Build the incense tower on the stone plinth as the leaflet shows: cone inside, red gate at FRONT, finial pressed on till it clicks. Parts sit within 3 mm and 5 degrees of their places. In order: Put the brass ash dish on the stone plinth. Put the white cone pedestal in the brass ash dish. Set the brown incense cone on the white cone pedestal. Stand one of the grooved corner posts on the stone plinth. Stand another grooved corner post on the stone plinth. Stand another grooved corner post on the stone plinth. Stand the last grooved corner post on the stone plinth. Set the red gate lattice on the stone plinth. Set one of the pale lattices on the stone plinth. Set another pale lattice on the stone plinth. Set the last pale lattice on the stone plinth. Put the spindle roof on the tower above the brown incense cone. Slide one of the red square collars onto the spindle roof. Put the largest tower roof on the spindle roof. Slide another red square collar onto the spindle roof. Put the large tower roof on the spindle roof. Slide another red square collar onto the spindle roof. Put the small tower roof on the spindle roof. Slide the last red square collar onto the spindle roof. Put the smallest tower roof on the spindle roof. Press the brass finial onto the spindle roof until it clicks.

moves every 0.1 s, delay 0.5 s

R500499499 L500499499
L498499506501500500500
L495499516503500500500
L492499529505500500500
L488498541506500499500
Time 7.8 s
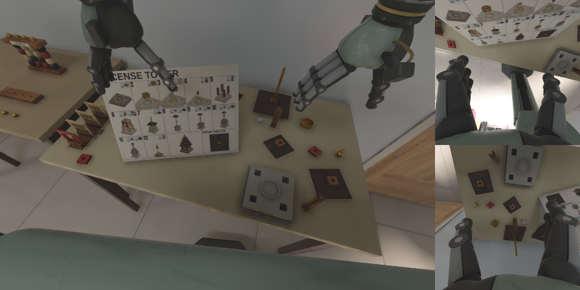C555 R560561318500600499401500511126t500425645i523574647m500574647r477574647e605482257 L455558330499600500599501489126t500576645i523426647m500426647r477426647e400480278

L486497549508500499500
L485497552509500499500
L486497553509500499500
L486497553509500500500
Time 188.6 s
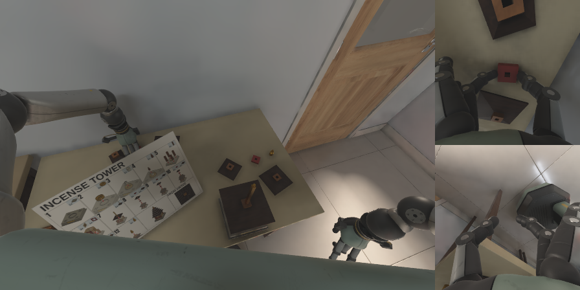C555 R607681269499600499462499407030t500475645i523601631m500523646r477600631e643556229 L400679367503600500470501595033t500526645i523407636m500476646r477408637e388559309

L497499499505500482500
L497500498505500482500
L497500498505501482500
L498501498505501483500
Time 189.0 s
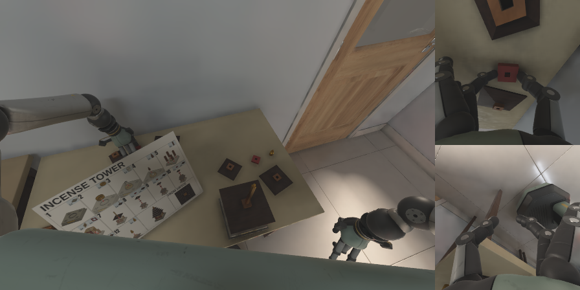C555 R607681269499600499462499407030t500475645i523601631m500523646r477600631e643556229 L400678367524597505470502595033t500526645i523407636m500476646r477408637e382560304

L498501498504501485500
L499500498503500489500
L499499498503500494500
L500496498
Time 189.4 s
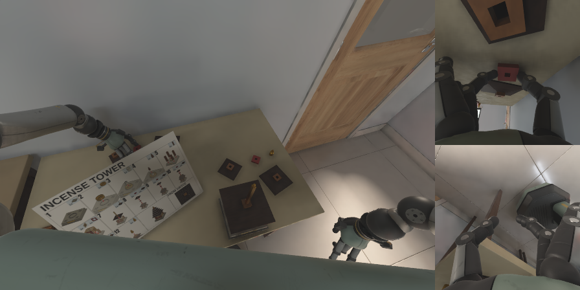C555 R607681269499600499462499407030t500475645i523601631m500523646r477600631e643556229 L399678367549587511472503596033t500526645i523407636m500476646r477408637e377565298

L500493499500499501500
L501490500499498505500
L501488500499499508500
L501491499
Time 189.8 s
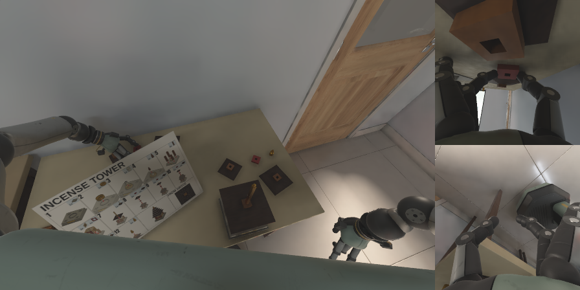C555 R607681269499600499462499407030t500475645i523601631m500523646r477600631e643556229 L399678367565575515473504596033t500526645i523407636m500476646r477408637e378573296

L501496499500500502500
hold
hold
L500486499
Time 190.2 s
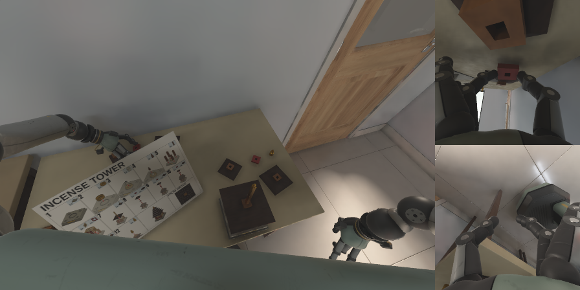C555 R607681269499600499462499407030t500475645i523601631m500523646r477600631e643556229 L399675367561577516471503596033t500526645i523407636m500476646r477408637e376570294

L502470498500501500500
L510455495500505501500
L518447490500509501500
L522442489500511502500
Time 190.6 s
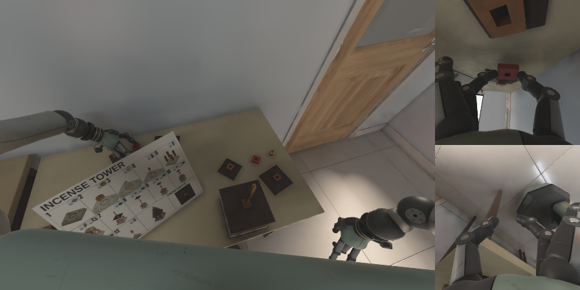C555 R607681269499600499462499407030t500475645i523601631m500523646r477600631e643556229 L399674367559579516471502596033t500526645i523407636m500476646r477408637e374567294

L524440488499512502500
L525441488499513502500e498471500
L527442487500515502500e502472502
L532446484500518503500e506473507
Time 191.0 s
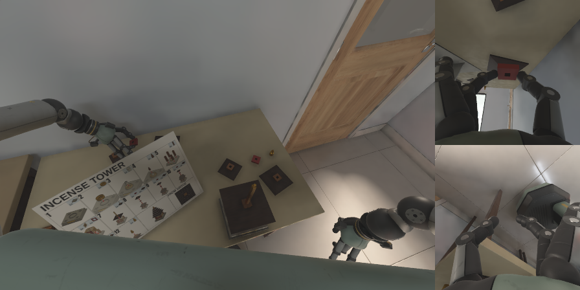C555 R607681269499600499462499407030t500475645i523601631m500523646r477600631e643556229 L402660366559580513476501597033t500526645i523407636m500476646r477408637e370560291

L537450481500522503500e511474513
L542456479501526504500e517473519
L547461476501528504500
L550466473501528504500
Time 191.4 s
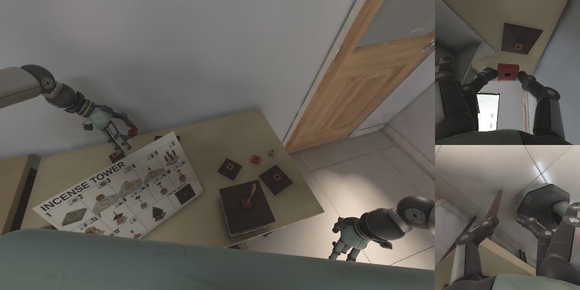C555 R607681269499600499462499407030t500475645i523601631m500523646r477600631e643556229 L412635361557582503494501600033t500526645i523407636m500476646r477408637e366547287

L552471471501528504500
L553475469501524504500
L553479468501520503500e524481517
L552483467501516501500e522485515
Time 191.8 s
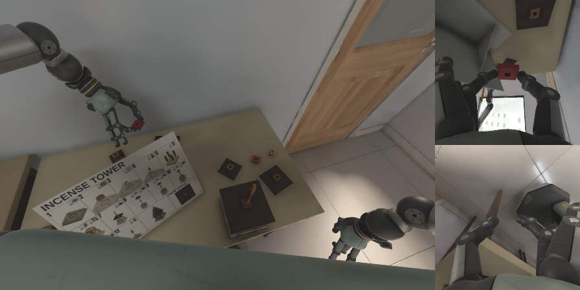C555 R607681269499600499462499407030t500475645i523601631m500523646r477600631e643557229 L428615352551585486528500596033t500526645i523407636m500476646r477408637e370536291

L552485466501513501500e522489515
L553487465501511501500e525491517
L554490465502511500500e529492518
L553491466502511500500e533492519
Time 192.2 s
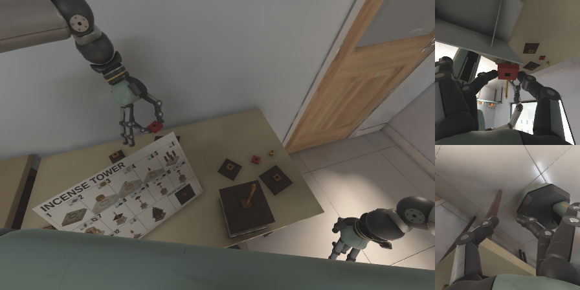C555 R607682269499600499462499407030t500475645i523601631m500523646r477600631e643556229 L451603339536588471562501579033t500526645i523407636m500476646r477408637e379526299

L552493466501511500500e538492519
L553494465501511500500
L552495464501511500500
L553497464502512500500
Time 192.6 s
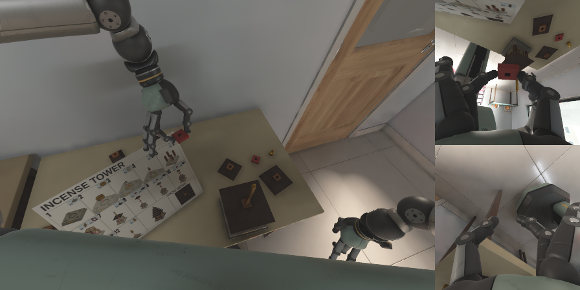C555 R607681269499600499462499407030t500475645i523601631m500523646r477600631e643556229 L474597324528590466576501565033t500526645i523407636m500476646r477408637e390520306

L552501465502514500500
L546511469502516501500
L537520476503516500500e557500506
L521523486502510499500e536506504
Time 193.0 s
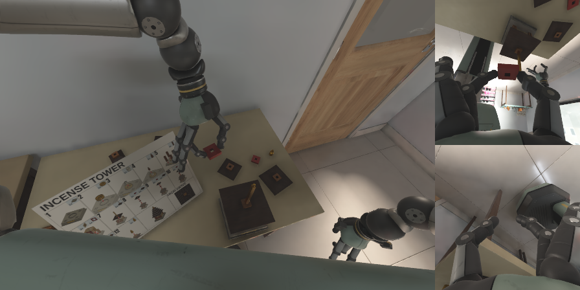C555 R607681269499600499462499407030t500475645i523601631m500523646r477600631e643556229 L497594309521591464586500551033t500526645i523407636m500476646r477408637e406516314

L505520495e514509503
L497512499500500499500e503507502
hold
hold
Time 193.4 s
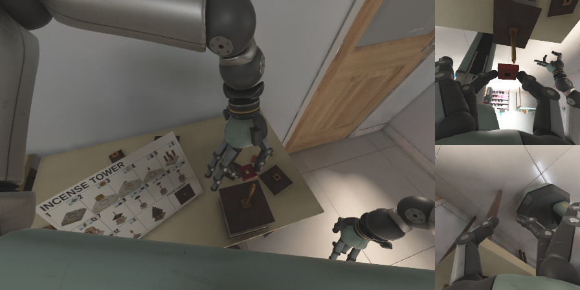C555 R607681269499600499462499407030t500475645i523601631m500523646r477600631e642556229 L518597295511592463595500530033t500526645i523407636m500476646r477408637e431514320

hold
L500502500
L499505500500500499500
L498506500
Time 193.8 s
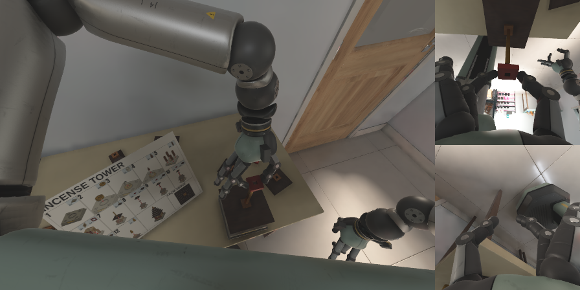C555 R606681269499600499462499407030t500475645i523601631m500523646r477600631e642556229 L521604293510593464597499524033t500526645i523407636m500476646r477408637e441516321

L498504499
L498502499
L499502499
L499502499
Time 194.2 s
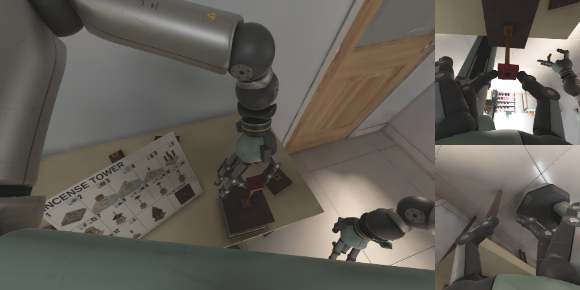C555 R606681269499600499462499407030t500475645i523601631m500523646r477600631e642556229 L522605293510593464597499525033t500526645i523407636m500476646r477408637e440516321

L499502499
L499502499
L499501499
hold
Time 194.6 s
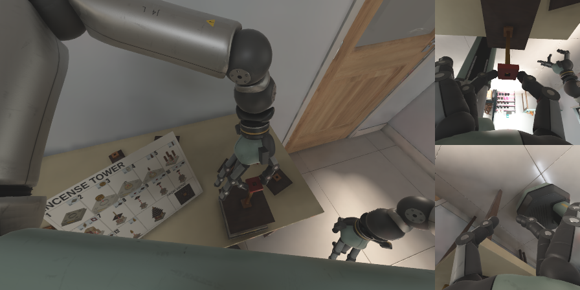C555 R607681269499600499462499407030t500475645i523601631m500523646r477600631e642556229 L521607293511593464597498525033t500526645i523407636m500476646r477408637e441518321

hold
hold
hold
L498500498
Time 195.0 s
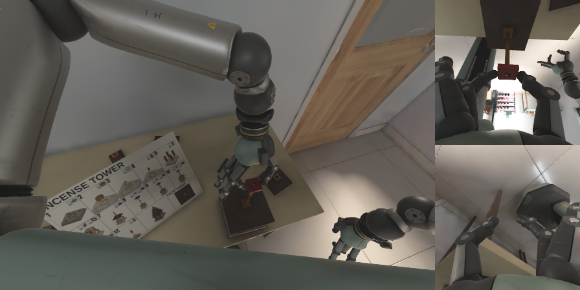C555 R607681269499600499462499407030t500475645i523601631m500523646r477600631e642556229 L522608293511593464597498525033t500526645i523407636m500476646r477408637e441519322

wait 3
L498509500499500499500
L498519500498500499500
L498525501496500499500
L498527501495500498500
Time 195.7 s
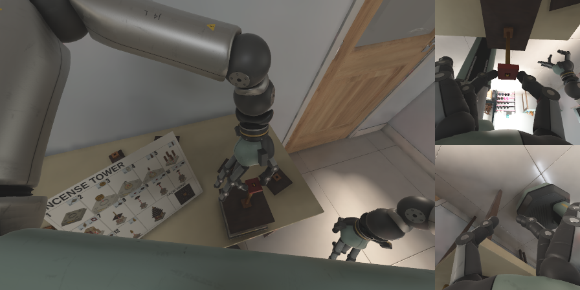C555 R607681269499600499462499407030t500475645i523601631m500523646r477600631e642556229 L521608293511593464597498525033t500526645i523407636m500476646r477408637e441519322

L498529501494500497500
L498531501494500498500
L499531500495500498500
L499529500
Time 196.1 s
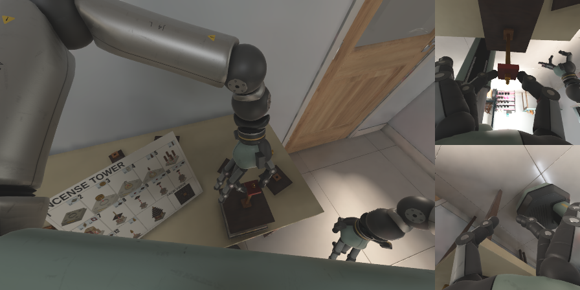C555 R607681269499600499462499407030t500475645i523601631m500523646r477600631e642556229 L521614293511592461597498525033t500526645i523407636m500476646r477408637e440522323

L499527500
L499525499500499500500
L499521499
L499518500
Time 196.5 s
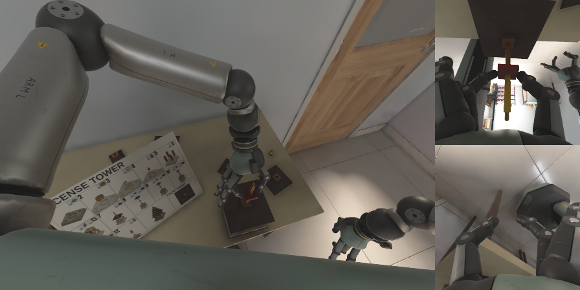C555 R607681269499600499462499407030t500475645i523601631m500523646r477600631e642556229 L521627294514587453597498524033t500526645i523407636m500476646r477408637e440533325

L499513500
L499508499
hold
hold
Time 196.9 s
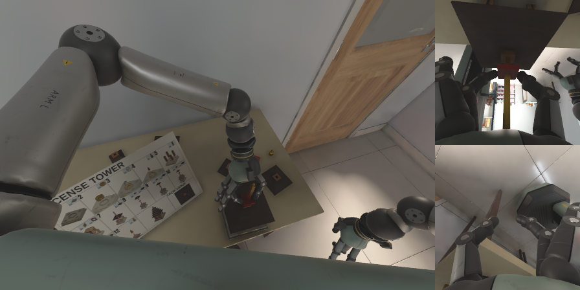C555 R607681269499600499462499407030t500475645i523601631m500523646r477600631e642556229 L521639294514586451597498525033t500526645i523407636m500476646r477408637e442541326

hold
hold
Lm500502500
Lt500499500m500501500
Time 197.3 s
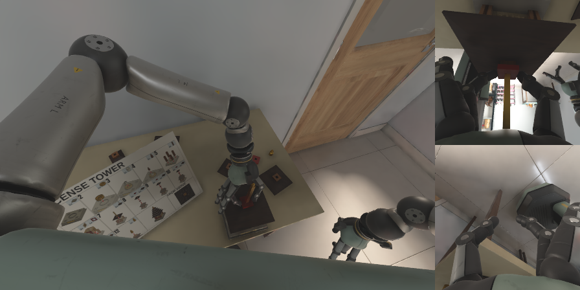C555 R607681269499600499462499407030t500475645i523601631m500523646r477600631e642556229 L521644293515586452597498525033t500526645i523407636m500476646r477408637e443545326

Lt500501500m500499500
hold
Lt500502500m500499500
Lm500499500
Lt500504500m500497500
Lt500506500i500497498m500495500r500497498
Li500494495r500493495
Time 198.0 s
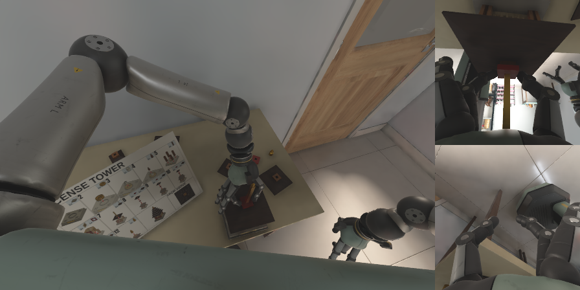C555 R607681269499600499462499407030t500475645i523601631m500523646r477600631e642556229 L521644294515586452597498525034t500526645i523407636m500475646r477408637e443545326

Li500493494r500493495
Li500494495r500494495
Lm500499500r500495496
L498498500i500497498
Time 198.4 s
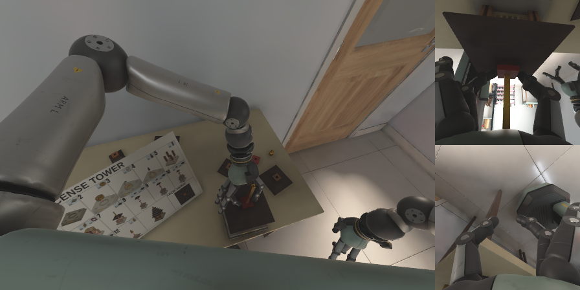C555 R606681269499600499462499407030t500475645i523601631m500523646r477600631e642556229 L521644294515586452597498525037t500528645i523407636m500473646r477408637e443545326

L497492504
L496484508
L494480515500499500500
L491481523500496500500e489485499
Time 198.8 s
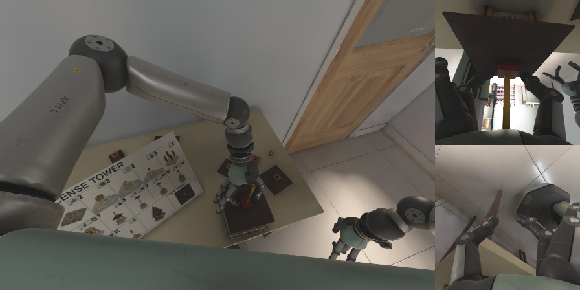C555 R607681269499600499462499407030t500475645i523601631m500523646r477600631e642556229 L521644294515586452597498525046t500533645i523401631m500469646r477401632e443545326

L485494535500491500500e483493499
L480509547499486500500e479503500
L478516552499484500500e480511500
L478516553499484500500e483514500
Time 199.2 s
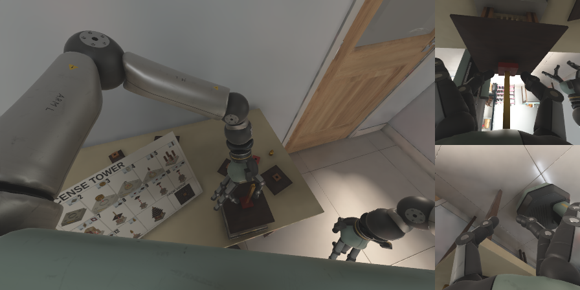C555 R606681269499600499462499407030t500475645i523601631m500523646r477600631e642556229 L520640296515586452597498525047t500533645i523397629m500469646r477397629e442543326

L478517553499483500500e487513500
L479516552500483500500
L479516551500483500500
L477517551500483500500
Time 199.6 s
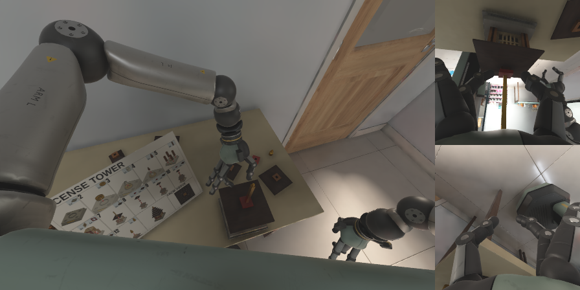C555 R606681269499600499462499407030t500475645i523601631m500523646r477600631e642556229 L515638311520586453593498538047t500533645i523397629m500469646r477397629e434540326

L470515548500482500500
L462514542500482500500
L452512532500481500500
L446509522500482500500
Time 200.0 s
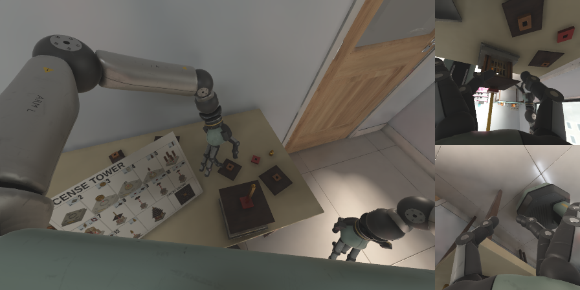C555 R607682269499600499462499407030t500475645i523601631m500523646r477600631e643556229 L507646335531585459580499560047t500533645i523397629m500469646r477397629e428546326

L441508516500482499500
L441507512500483499500
L441507510500483500500
L442507510499483500500
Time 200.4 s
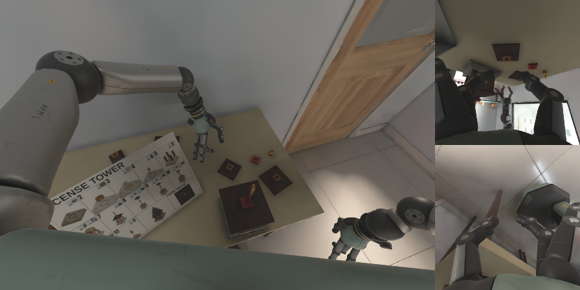C555 R607682268499600499462499407030t500475645i523601631m500523646r477600631e642556229 L494653356541585467562500579047t500533645i523397629m500469646r477397629e423552325

L441507510499483500500
L442507510500484499500
L446510509500485499500
L453513508500487500500
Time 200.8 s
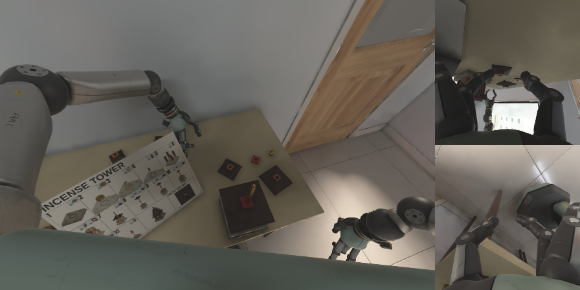C555 R607682268499600499462499407030t500475645i523601631m500523646r477600631e643556229 L470657365549585479538501592047t500533645i523397629m500469646r477397629e406556319

L474517504500492500500
L492519501
L500512500
L500504499
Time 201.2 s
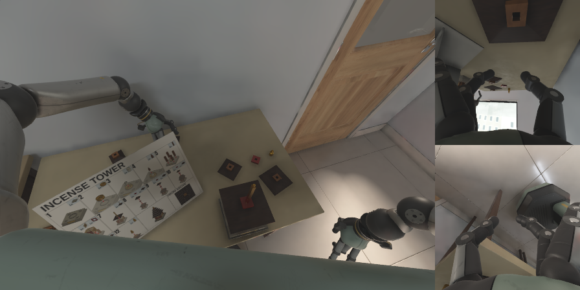C555 R607682268499600499462499407030t500475645i523601631m500523646r477600631e643556229 L445661370553584491514502599047t500533645i523397629m500469646r477397629e391558311

hold
hold
L500506499t500498500m500501500
L500514499t500494500m500505500
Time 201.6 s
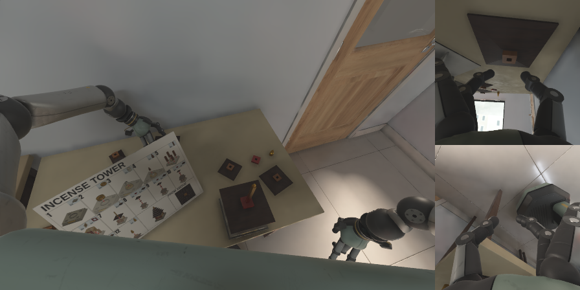C555 R607682269499600499462499407030t500475645i523601631m500523646r477600631e643556229 L433668373554584498501502600047t500533645i523397629m500469646r477397629e389563309

L500516499t500491500m500508500
L500513499t500488500m500511500
L500507498t500488500m500512500
Lt500497499m500503499
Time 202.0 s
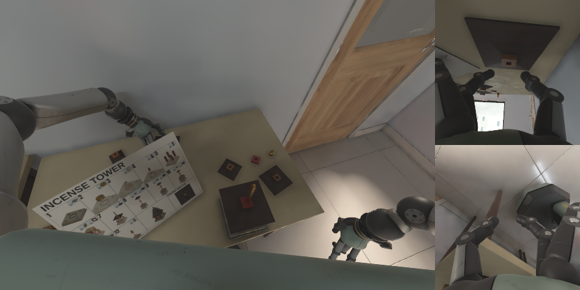C555 R607682269499600499462499407030t500475645i523601631m500523646r477600631e643556229 L432669373554584498501502600047t500533645i523397629m500469646r477397629e389564309

Lt500492498i500502502m500510497r500504503
Lt500488495i500505504m500518493r500506505
Lt500489496i500508506m500515495r500506505
L500500499t500489496i500507506m500517494r500506505
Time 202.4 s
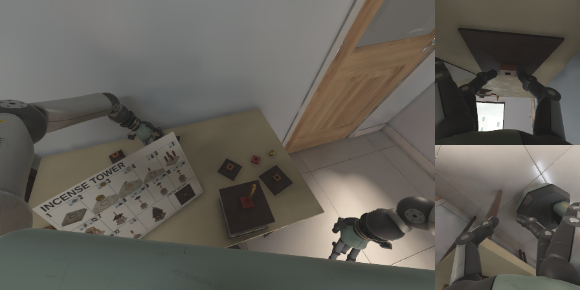C555 R607682268499600499462499407030t500475645i523601631m500523646r477600631e643556229 L432676373554584498501502600034t500526645i523397629m500475646r477397629e392568310

Lt500488496i500506505m500519493r500506505
Lt500487495i500507505m500521492r500507505
Lr500507504
Lt500485495m500521492r500507504
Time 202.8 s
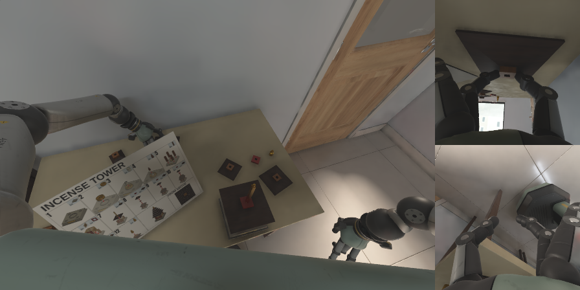C555 R607682269499600499462499407030t500475645i523601631m500523646r477600631e643556229 L432676373554584498501502600024t500522645i523399631m500480646r477400631e392569310

L500498499i500505503r500507504
L499487499i500505503r500507504
L500472500t500488496i500505503m500518493r500507504
L503455502t500490496i500504502m500516494r500507503
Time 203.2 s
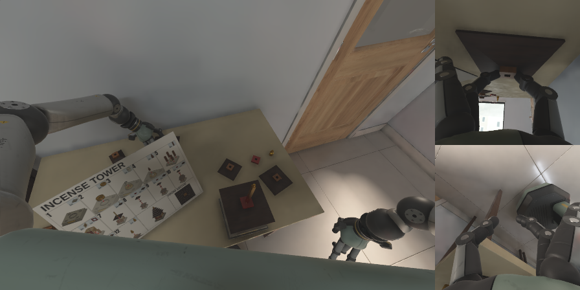C555 R607682269499600499462499407030t500475645i523601631m500523646r477600631e643556229 L432676373554584498501502600023t500521644i523407637m500481646r477407637e392569310

L507444502t500494498m500509497
L510437503t500493498i500502501m500512496e490463496
L511437502500501500500t500491497i500502501m500514495
L514438500t500489496i500502501m500517494
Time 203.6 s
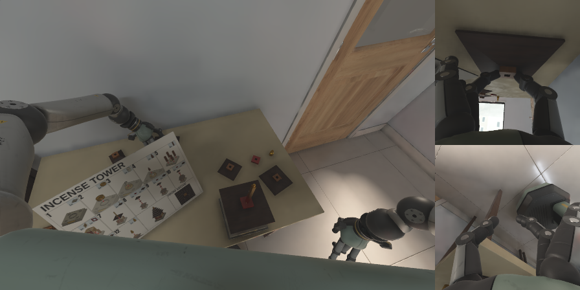C555 R607682268499600499462499407030t500475645i523601631m500523646r477600631e643556229 L432674373554584498501502600023t500520644i523414641m500480646r477415642e391567309

L517440497t500488496m500519493
L521440495t500486495m500521492
L523443491499501500500i500502500
L528444487500502500500
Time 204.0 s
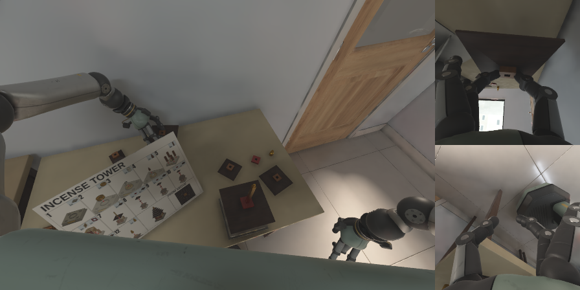C555 R607681268499600499462499407030t500475645i523601631m500523646r477600631e643556229 L435652374554584499501501600023t500521645i523418643m500480646r477422645e385554307

L532449482500504499500i500502501
L536457474500507499500
L540466466499511500500
L541477460499514500500e508486504
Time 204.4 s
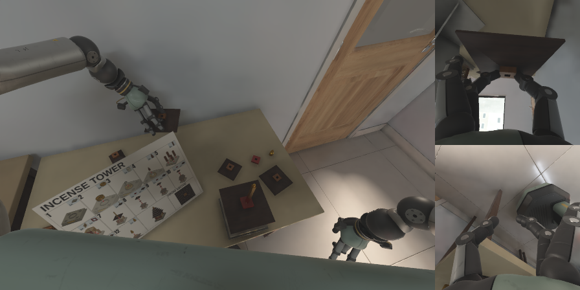C555 R607681268499600499462499407030t500475645i523601631m500523646r477600631e643556229 L442626374554584499501501600023t500521645i523419644m500481646r477422645e382541304

L541486456500516500500
L540491454500517499500
L541492453500518499500
L540493454499518499500
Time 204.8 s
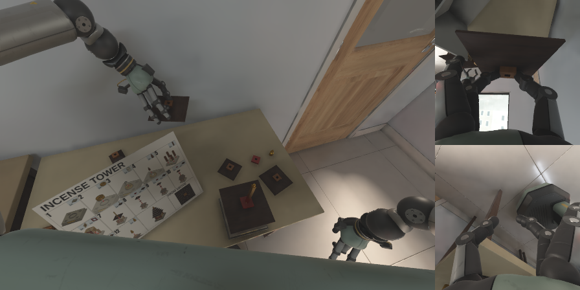C555 R607681269499600499462499407030t500475645i523601631m500523646r477600631e643556229 L456604366554584496507501600023t500521645i523421645m500481646r477422645e381533303

L540492454499519500500
L541490454500521500500e529488517
L541489453500522499500e534486517
L541487453500522499500
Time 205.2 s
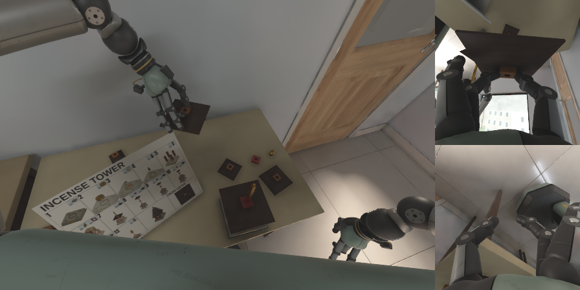C555 R607681269499600499462499407030t500475645i523601631m500523646r477600631e643556229 L474597348551584483530501596023t500521645i523422645m500481646r477422645e384529305

L541488454500523500500
L541495454500526500500
L540503455499529499500
L535514461499530499500
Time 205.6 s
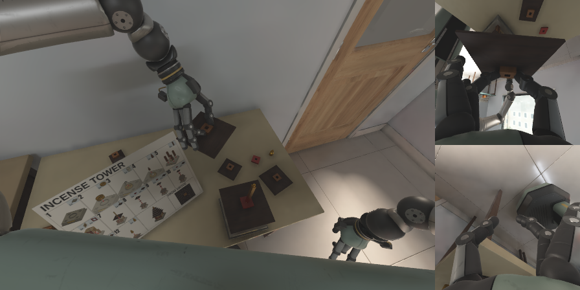C555 R607681269499600499462499407030t500475645i523601631m500523646r477600631e643556229 L492593327544584469556501583023t500521645i523422645m500481646r477422645e394526311

L528522469500527500500
L515524482500517500500
L503519494
L497511499
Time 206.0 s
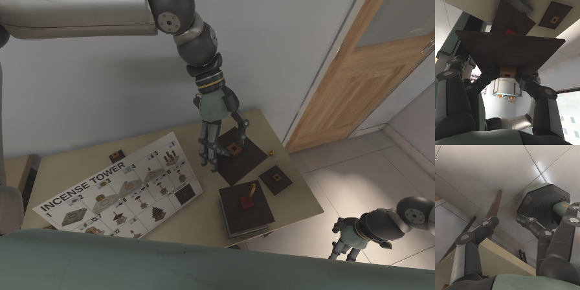C555 R607682269499600499462499407030t500475645i523601631m500523646r477600631e643556229 L510590307530584456582501558023t500521645i523422645m500481646r477422645e414520318

hold
L498499499
hold
hold
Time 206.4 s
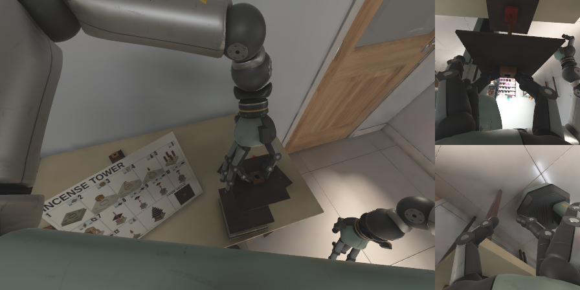C555 R606682269499600499462499407030t500475645i523601631m500523646r477600631e642556229 L521598294511584447597502523023t500521645i523422645m500481646r477422645e437519322

hold
L498502500500500499500
L497505500
L498506499
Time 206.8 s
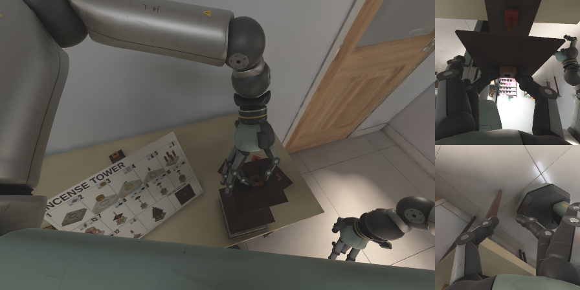C555 R607682269499600499462499407030t500475645i523601631m500523646r477600631e643556229 L522601293512584447597501523023t500521645i523422645m500481646r477422645e438521322

L499504499
L499503499
L499502499
L499501499
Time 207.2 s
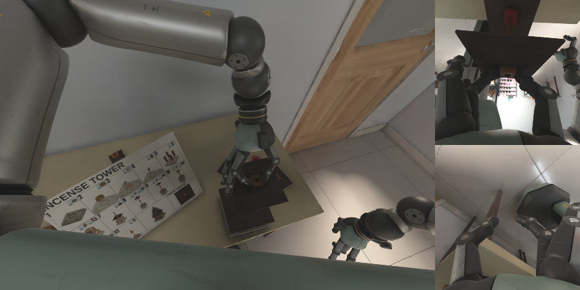C555 R606682269499600499462499407030t500475645i523601631m500523646r477600631e642556229 L521601294512584447597501523023t500521645i523422645m500481646r477422645e438521323

L499501499
L498501499
L498501499
hold
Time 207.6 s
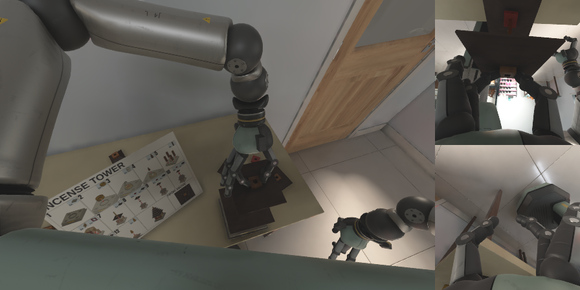C555 R607682269499600499462499407030t500475645i523601631m500523646r477600631e642556229 L521604294512584447597501523023t500521645i523422645m500481646r477422645e438523323

L499500499
hold
hold
L499508498
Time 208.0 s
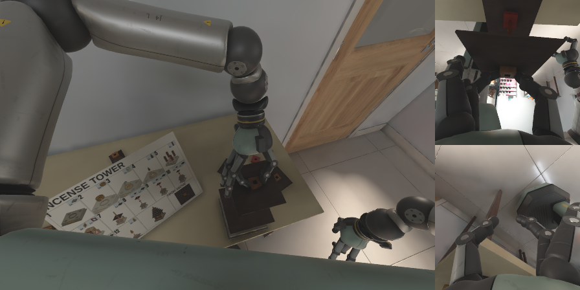C555 R607682269499600499462499407030t500475645i523601631m500523646r477600631e642556229 L521605294512584447597501523023t500521645i523422645m500481646r477422645e438523323

L499517498
L498523499
L498525500e506511502
L499527500
L499527499
